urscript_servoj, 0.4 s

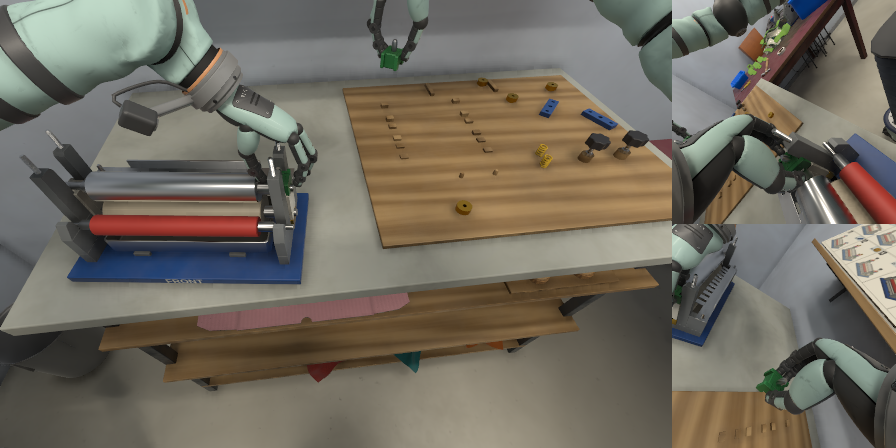R joints 113 41 -59 48 130 -93 1, 696 -80 212, 0 0 -100, 50 86 0, 20, tips 12 22 104, 17 54 105, 4 55 105. L joints 99 60 -60 98 139 -81 -9, 529 72 127, 0 0 -100, 1 100 0, 33, tips 13 -16 104, 18 -61 105, 3 -61 105. Torso joints 125. Base. Head 0 34. Camera 235 0 400, 62 0 -78, 0 -100 0
servoj([1.9760, 0.7148, -1.0259, 0.8306, 2.2770, -1.6160, 0.0213]) # right
rq_move(192) # right
set_thumb([0.012, 0.022, 0.104]) # right
set_index([0.017, 0.054, 0.105]) # right
set_middle([0.004, 0.055, 0.105]) # right
servoj([1.7222, 1.0522, -1.0500, 1.7045, 2.4173, -1.4208, -0.1524]) # left
rq_move(152) # left
set_thumb([0.013, -0.016, 0.104]) # left
set_index([0.018, -0.061, 0.105]) # left
set_middle([0.003, -0.061, 0.105]) # left
set_torso([0.125])
set_base([0.000, 0.000, 0.0000])
set_head([0.0002, 0.6008])

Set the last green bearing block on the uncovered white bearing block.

servoj([1.9759, 0.7157, -1.0259, 0.8321, 2.2770, -1.6159, 0.0220]) # right
rq_move(240) # right
set_thumb([0.014, 0.042, 0.098]) # right
set_index([0.017, 0.039, 0.100]) # right
set_middle([0.004, 0.050, 0.103]) # right
servoj([1.7744, 1.0547, -1.0418, 1.6754, 2.4729, -1.4717, -0.1265]) # left
rq_move(154) # left
set_thumb([0.012, -0.017, 0.104]) # left
set_index([0.018, -0.062, 0.105]) # left
set_base([0.000, 0.000, 0.0002])
